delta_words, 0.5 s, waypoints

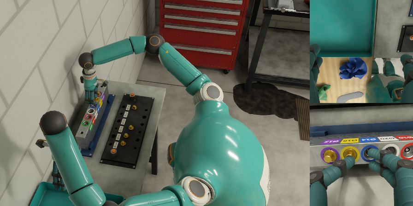R -299 1178 1090, -1 100 -2, -19 -2 -98, 21, tips 0 -19 143, 12 18 147, -12 20 146. L -290 971 589, 0 100 0, 24 0 97, 126, tips 0 75 145, 12 -74 147, -12 -74 147. Base. Camera 1305, 0 74 67, 100 1 0

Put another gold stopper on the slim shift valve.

R right 43 up 40 near 22 tipnear 1 close 10t500503501i500497499m500495499 L left 2 up 1 away 1 tipaway 0 B500500500
